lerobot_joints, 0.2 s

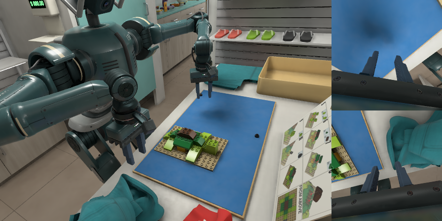R joints 97 67 -91 128 -85 93 -115, 351 -252 142, 1 0 -100, -6 -100 0, 38. L joints 97 59 -102 127 -92 83 8, 360 215 90, 2 0 -100, -87 -49 -2, 38. Torso joints 342. Base. Camera 668 -559 543, -47 70 -53, 86 51 -9
{"right_j1.pos": 97.0, "right_j2.pos": 66.7, "right_j3.pos": -90.8, "right_j4.pos": 128.3, "right_j5.pos": -84.8, "right_j6.pos": 92.6, "right_j7.pos": -114.8, "right_grip.pos": 35, "left_j1.pos": 97.2, "left_j2.pos": 58.6, "left_j3.pos": -102.2, "left_j4.pos": 127.3, "left_j5.pos": -91.8, "left_j6.pos": 82.8, "left_j7.pos": 7.7, "left_grip.pos": 35, "t1.pos": 342.1, "forward.pos": 0.0, "left.pos": 0.0, "turn_left.pos": 0.0}

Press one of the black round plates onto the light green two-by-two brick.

{"right_j1.pos": 96.9, "right_j2.pos": 66.7, "right_j3.pos": -90.9, "right_j4.pos": 128.4, "right_j5.pos": -85.0, "right_j6.pos": 92.5, "right_j7.pos": -114.8, "right_grip.pos": 35, "left_j1.pos": 98.4, "left_j2.pos": 72.7, "left_j3.pos": -105.3, "left_j4.pos": 132.7, "left_j5.pos": -93.9, "left_j6.pos": 83.1, "left_j7.pos": -14.9, "left_grip.pos": 35, "t1.pos": 343.4, "forward.pos": -0.2, "left.pos": 0.2, "turn_left.pos": 0.0}
